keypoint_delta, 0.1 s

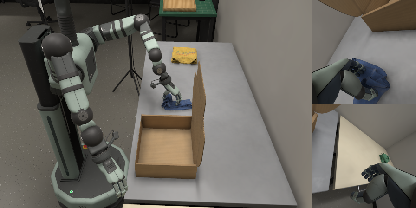R -132 782 531, 0 100 1, 66 0 -75, 50, tips 13 8 104, 17 70 105, 3 71 105, -11 71 102. L 77 891 1132, -14 99 5, -94 -15 31, 56, tips 12 -5 105, 18 -73 106, 3 -73 105, -11 -74 102. Base. Camera 1702, 0 63 78, 100 0 0

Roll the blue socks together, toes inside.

R500500500t500501500i500499500m500499500r500500500 L501499501498502498511501498t500504500i500495500m500495500r500495500
